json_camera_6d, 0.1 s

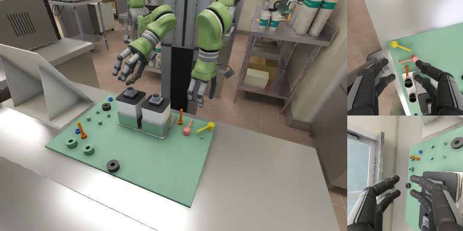R -177 -134 608, -57 82 -6, 13 16 98, 22, tips 19 -19 147, 18 19 147, -18 19 147, -18 -19 147. L 100 -63 640, -4 77 64, -59 50 -63, 59, tips 18 29 147, 18 -46 152, -18 -30 147, -18 30 146. Base. Camera 1353, 4 -76 -64
{"right": {"position": [-0.177, -0.134, 0.608], "rotation": [-0.814, -0.547, 0.195, 0.129, 0.158, 0.979], "gripper": 0.022, "thumb": [0.019, -0.019, 0.147], "index": [0.018, 0.019, 0.147], "middle": [-0.018, 0.019, 0.147], "ring": [-0.018, -0.019, 0.147]}, "left": {"position": [0.100, -0.063, 0.640], "rotation": [0.803, 0.404, -0.438, -0.595, 0.499, -0.630], "gripper": 0.059, "thumb": [0.018, 0.029, 0.147], "index": [0.018, -0.046, 0.152], "middle": [-0.018, -0.030, 0.147], "ring": [-0.018, 0.030, 0.146]}, "base": [0.000, 0.000, 0.000]}

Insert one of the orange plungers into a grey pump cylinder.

{"right": {"position": [-0.179, -0.132, 0.605], "rotation": [-0.792, -0.509, 0.338, 0.289, 0.175, 0.941], "gripper": 0.022, "thumb": [0.019, -0.019, 0.146], "index": [0.018, 0.019, 0.147], "middle": [-0.018, 0.019, 0.147], "ring": [-0.018, -0.019, 0.147]}, "left": {"position": [0.100, -0.063, 0.640], "rotation": [0.803, 0.403, -0.439, -0.595, 0.499, -0.630], "gripper": 0.059, "thumb": [0.018, 0.030, 0.146], "index": [0.018, -0.046, 0.152], "middle": [-0.018, -0.029, 0.147], "ring": [-0.018, 0.029, 0.147]}, "base": [0.000, 0.000, 0.000]}
